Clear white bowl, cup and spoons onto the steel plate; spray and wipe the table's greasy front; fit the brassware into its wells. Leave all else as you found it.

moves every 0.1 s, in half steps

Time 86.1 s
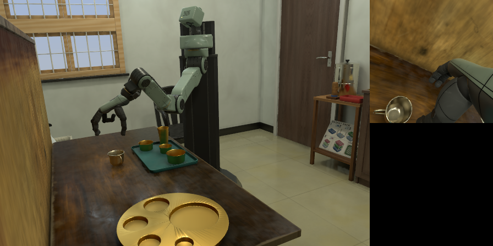C514 R421584536489599499401489490086t520503648i531609650m508609650r486548579e484572615

R539522477
R517532489
R504530496
R500518500
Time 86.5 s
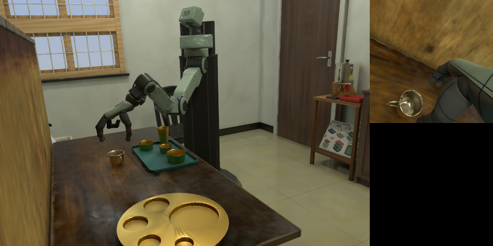C514 R425590534489599499401489489086t520503648i531609650m508609650r486548579e487574614

hold
hold
R500512492
R500526480
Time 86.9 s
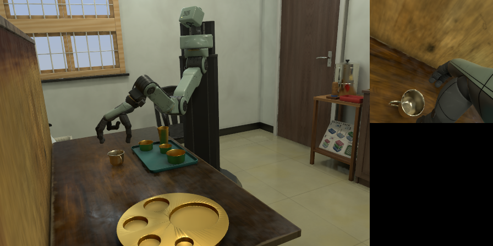C514 R425592533489599499401489489086t520503648i531609650m508609650r486548579e487575615

R500536475
R502544476
R500546486
R500546494
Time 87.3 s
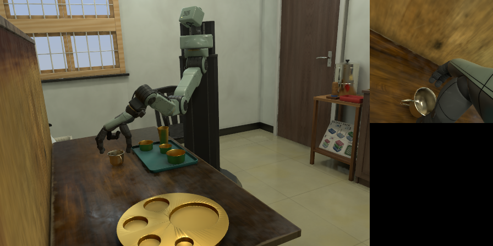C514 R425602529490599500401490489086t520503648i531609650m508609650r486548579e488574614

R500542500
R500532500
R500518500
hold
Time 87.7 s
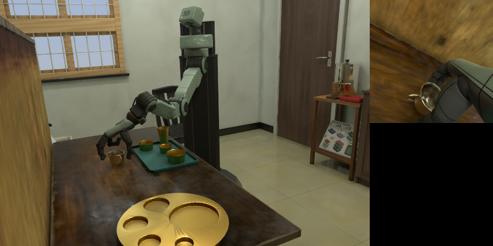C514 R425608529489599499401489489086t520503648i531609650m508609650r486548579e489576615

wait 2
Rt500503500i500498500m500498500
Rt500506500i500495500m500495500
Rt500510500i500492500m500491500
Rt500511500i500490500m500490500
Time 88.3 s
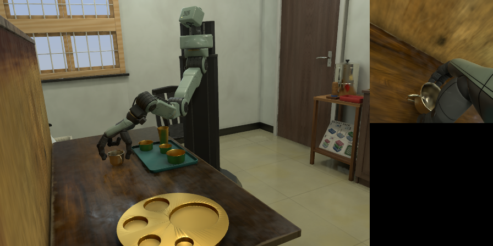C514 R425608529489599499401489489072t520511648i531603650m508602650r486548579e489577615

Rt500511500i500489500m500489500
Rt500511500i500489500m500489500
Rt500510500i500489500m500489500
Rt500499500i500499500m500501500
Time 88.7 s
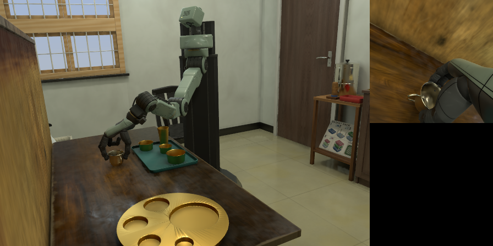C514 R425608529489599499401489489056t519517649i531593650m508592650r486548579e489577615

Rt500505499i499499499m500500499r500500499
Rt501511499i499497500m500498499r500500496
Rt501513499i499495500m500495499
Rt501513499i499492500m500493499r500500496
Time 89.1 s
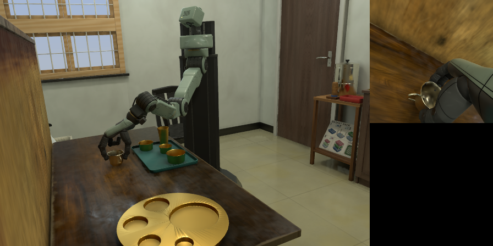C514 R425608529489599499401489489056t520519649i531594650m508593650r487548576e489577615

R500498500i499491499m500492499r500500497
R500488500r500500497
R500476500t501513499r500501497
R500462500
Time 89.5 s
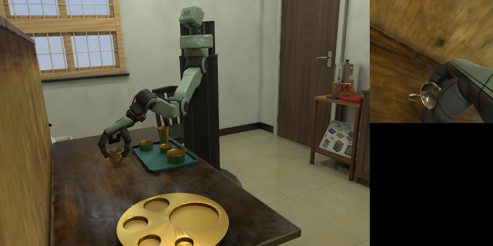C514 R425604529489599499401489489055t520518649i531593650m508592650r486549572e489576615

R499454501t501514498m500494499r500501497
R490446507
R479446515r500501497
R454464530500502500500
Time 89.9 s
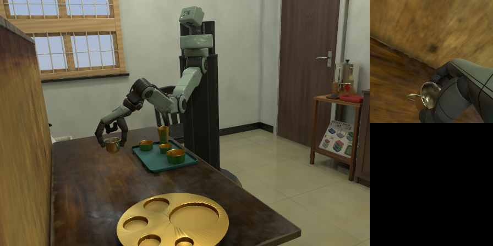C514 R421593531489599499401489489055t520518649i531593650m508592650r486550569e486572614

R431490544500504500500
R417504552500506500500r500502499
R413508557500506500500
R413506559500506500500
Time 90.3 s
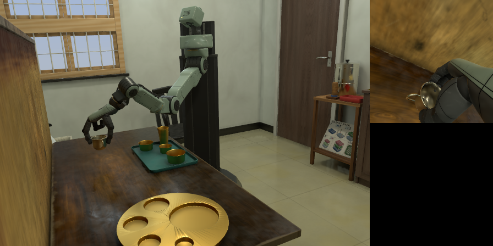C514 R403594543490599499401489493055t520518649i531593650m508592650r486552567e477574619

R416506559500506500500
R417508564500506500500
R420508567500506500500
R423508569500506500500
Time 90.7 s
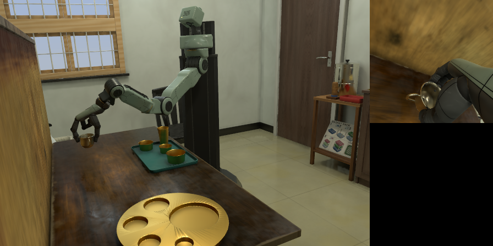C514 R384595557490600500401490498055t520518649i531593650m508592650r486552567e467576626

R422508572501506501500
R425508575500506503500
R428506575499506501500
R431506578500506500500
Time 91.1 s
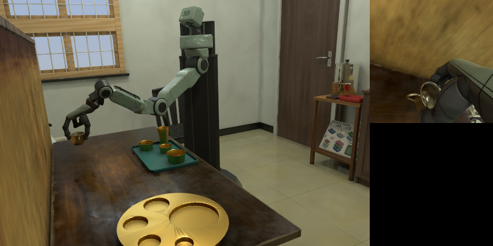C514 R368597574490599500401490502055t520518649i531593650m508592650r486552567e459578634

R432508580500506500500
R435508582500506500500
R436506584501506501500
R441506585500506503500
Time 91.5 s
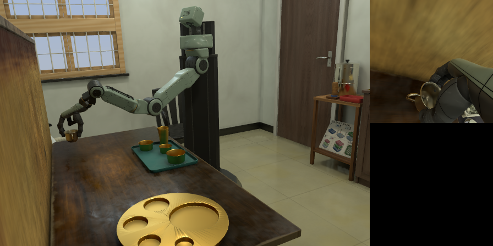C514 R353599593490599501401490507055t520518649i531593650m508592650r486552567e451580643

R442508587
R445508590500506500500
R449508591500506500500
R450508593500506500500
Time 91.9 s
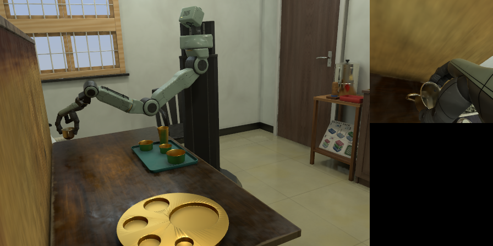C514 R341601613490599501401490510055t520518649i531593650m508592650r486552567e445582653

R453506593500506500500
R456506595501506501500
R459508596501506501500
R462506598500506500500
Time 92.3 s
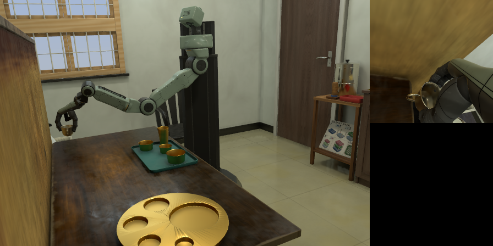C514 R331603634490599502402489515055t520518649i531593650m508592650r486552567e440583664

R465506598500506500500
R469508600500506500500
R472508600500506500500
R473508601501506501500
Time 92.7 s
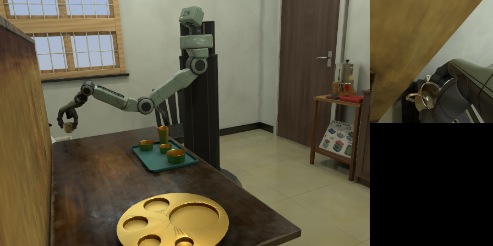C514 R324605657490599502402490519055t520518649i531593650m508592650r486552567e437584675

R476508601501506501500
R480508603500504500500
R483506603499506501500
R486506603499506501500
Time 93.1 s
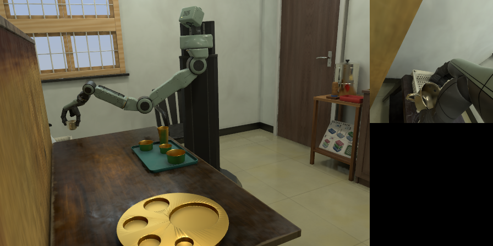C514 R319607680490599502403489523055t520518649i531593650m508592650r486552567e435585686

R487506604501506501500
R491506606501506501500
R496506605500506500500
R498506605500506500500
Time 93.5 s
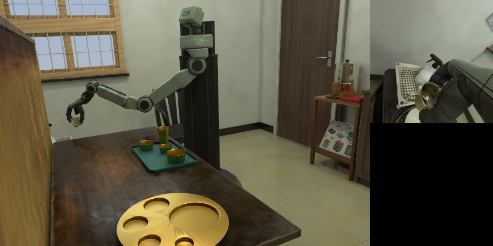C514 R317608703490599503404489527055t520518649i531593650m508592650r486552567e434585698

R500506603500504500500
R504508605500504500500
R507508605500506500500
R510510605500506500500
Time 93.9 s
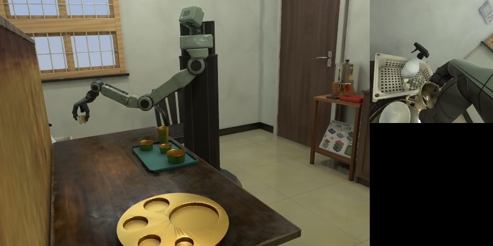C514 R318610727490599503405490531055t520518649i531593650m508592650r486552567e434585709

R511514603501506501500
R511530595501506501500
R510552582
R508576557500504500500
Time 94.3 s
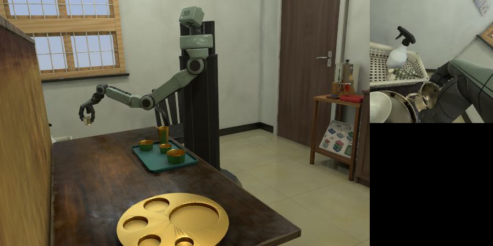C514 R320619747490599503407489534055t520518649i531593650m508592650r486552567e437586719

R505594528
R503600509
R501596501
R501586499
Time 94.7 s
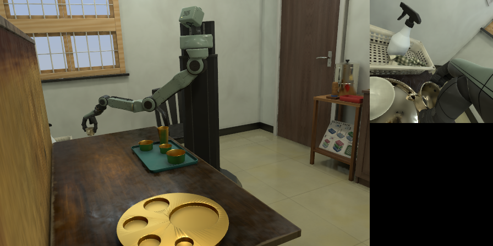C514 R321641749491599503407490535055t520518649i531593650m508592650r486552567e440590720

R500576497
R500568497
R500564497
R499550499
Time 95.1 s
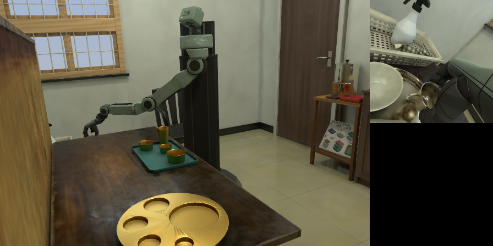C514 R321656749490599503407490535055t520518649i531593650m508592650r486552567e439589720

R499536499
R501528499
R501522499
R500510500
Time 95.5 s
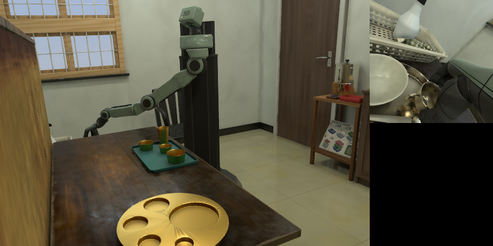C514 R321662749490599504407489535055t520518649i531593650m508592650r486552567e438587721

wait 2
Rt501510499i500495499m500495499
Rt500503500i500498500m500498500
Rt500499500i500501500m500501500
hold
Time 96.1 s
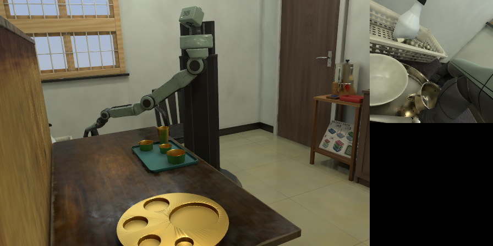C514 R321662749490599504407489535058t519517649i531594650m508593650r486552567e438587721

Ri500501500m500501500
Rt500499500i500501500m500501500
Rt500497500i500503500m500503500
Rt500493500i500507500m500508500r500498503
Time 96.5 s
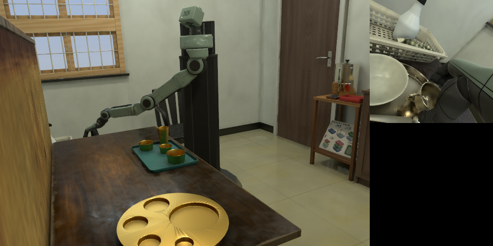C514 R321662749490599504407489535062t519515649i531596650m508595650r486552567e438587721

Rt500491500i500509500m500510500r500497507
Rt500491500i500509500m500510500r500497508
R500500500t500495500r500498508
hold
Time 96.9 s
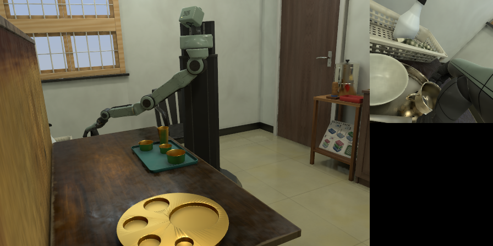C514 R321662749490599504407489535082t519506649i531606650m508606650r487548577e437587721

R500498500r500500503
R500488500r500500502
R500474500
R500452500
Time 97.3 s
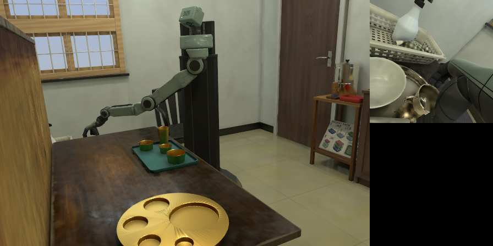C514 R321658749490599504407489535082t519505649i531606650m508607650r487548580e438588720

R500438500
R500428500
R500422500
R500414500
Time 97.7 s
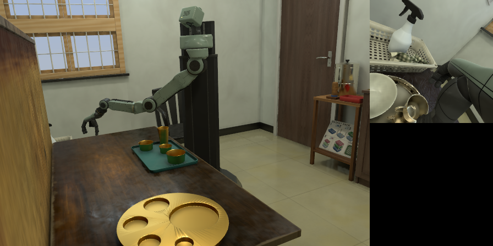C514 R321641749490599504407489535082t519505649i531607650m508607650r487548580e440591720

R500408500
R500404500
R500404500
R499404499
